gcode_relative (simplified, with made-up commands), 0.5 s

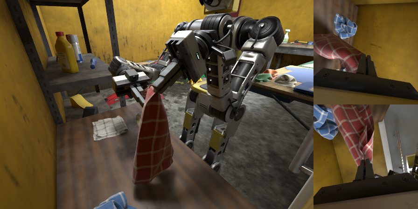R 515 166 1075, -2 95 -31, -100 -2 0, 3. L 515 249 1151, 84 5 -54, 54 0 84, 4. Base. Camera 685 517 1269, -46 -76 -46, -85 52 -2

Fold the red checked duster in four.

T1 G91 G1 X-2.5 Y0.0 Z-0.1 A0.2 B0.0 C0.0 S3.4
T2 G91 G1 X0.0 Y0.0 Z0.0 A0.0 B0.0 C0.0 S4.9
